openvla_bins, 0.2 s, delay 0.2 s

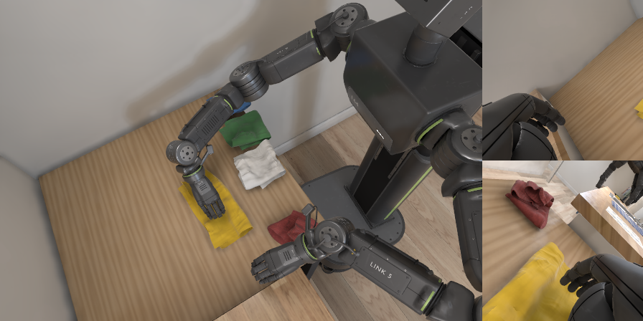R -81 128 1008, 11 50 86, 54 69 -48, 69, tips 13 -1 104, 18 80 105, 3 80 105, -11 80 102, -23 80 90. L 70 248 803, -17 48 86, 92 -23 31, 68, tips 12 1 105, 18 -79 105, 3 -80 105, -11 -80 102, -23 -80 90. Base. Camera 1802, -9 -48 -87

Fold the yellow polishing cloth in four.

130 131 135 128 128 128 218 128 128 128 128 128 128 128 128 128 128 128 128 128 128 128 128 128 128 128 128 128 216 128 128 128 128 128 128 128 128 128 128 128 128 128 128 128 128 128 128
